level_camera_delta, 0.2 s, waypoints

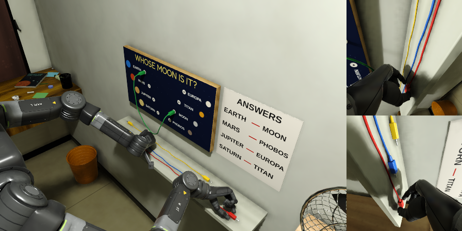R 213 858 616, 51 71 -48, 72 -5 69, 11, tips 15 28 125, 15 65 126, 6 44 74, -10 40 66, -21 39 60. L -149 859 998, -46 70 54, -73 5 -69, 12, tips 15 -28 125, 15 -66 125, 6 -44 74, -10 -40 66, -21 -39 60. Base. Camera 1695, 0 57 82, 100 0 0

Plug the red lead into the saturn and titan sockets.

R500503500500500500499t500500500i500500500m500500500r500500500l500500500 L501503500500500500499t500499500i500500500m500501500r500500500l500500500 B500500500
